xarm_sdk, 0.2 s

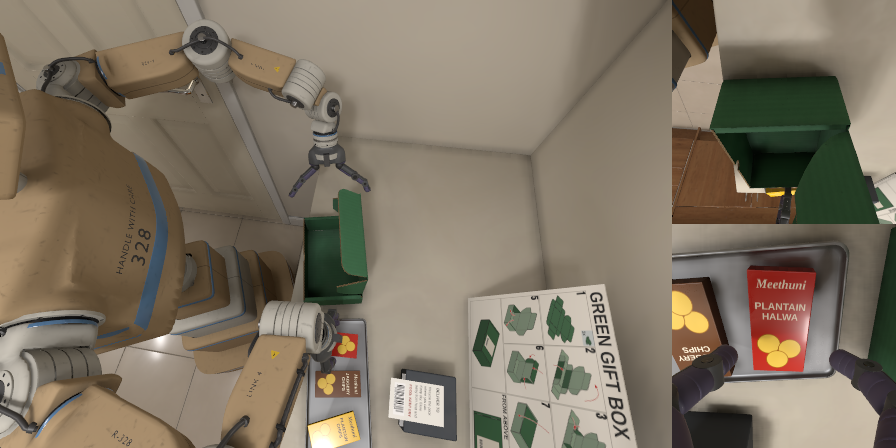R 400 -312 912, 16 -6 -98, 37 93 0, 68, tips 0 -43 146, 0 42 146. L 491 43 954, -11 -49 -86, 97 -23 0, 126, tips 0 101 126, 0 -102 129. Base. Camera 422 -361 1670, 8 40 -91, 96 -28 -4
right.set_servo_cartesian([400.2, -311.5, 912.5, 179.8, 10.0, 158.0])
right.set_gripper_position(458)
right.move_thumb(0.0, -42.7, 145.9)
right.move_index(0.0, 41.9, 146.5)
left.set_servo_cartesian([491.5, 42.6, 953.8, -179.9, 30.1, 76.9])
left.set_gripper_position(850)
left.move_thumb(0.0, 101.1, 126.4)
left.move_index(0.0, -102.2, 128.7)
base.move(0.0, 0.0, 0.0)

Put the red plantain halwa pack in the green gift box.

right.set_servo_cartesian([401.2, -312.7, 909.5, 179.9, 10.0, 157.6])
right.set_gripper_position(461)
right.move_thumb(0.0, -42.4, 146.0)
right.move_index(0.0, 42.7, 146.5)
left.set_servo_cartesian([491.5, 43.5, 953.9, -179.9, 30.2, 76.9])
left.move_thumb(0.0, 102.0, 126.5)
left.move_index(0.0, -102.3, 128.7)
base.move(0.1, -0.3, 0.0)
